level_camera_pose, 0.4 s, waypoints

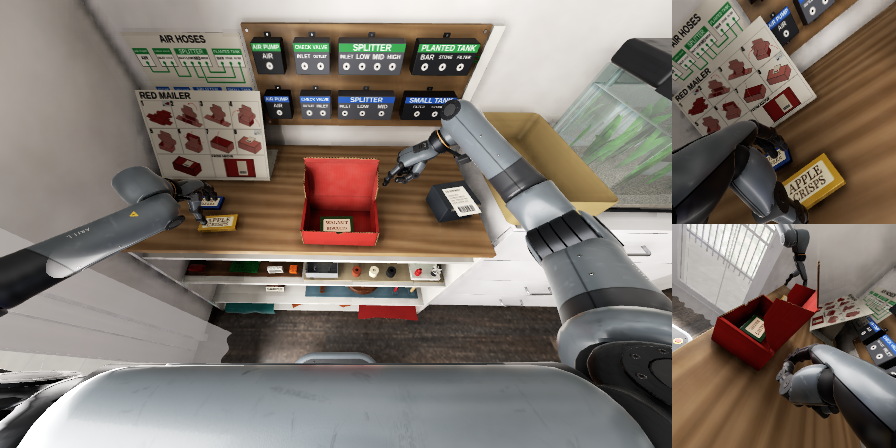R 220 507 519, 0 100 -1, -100 0 9, 0, tips 35 77 95, 30 110 121, 6 40 65, -13 38 59. L -390 529 427, 0 100 -1, 8 -1 -100, 76, tips 17 -1 124, 28 -93 124, 6 -93 125, -17 -93 121. Base. Head 0 55. Camera 1423, 0 82 57, 100 0 0
R555627380500600499400500509000t500500500i500500500m500500500r500500500 L402632357500600499508499400076t500500500i500500500m500500500r500500500 B500500500 E500500

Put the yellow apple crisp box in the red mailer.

Rt501500500 L403653357501600499508499400076r500499500
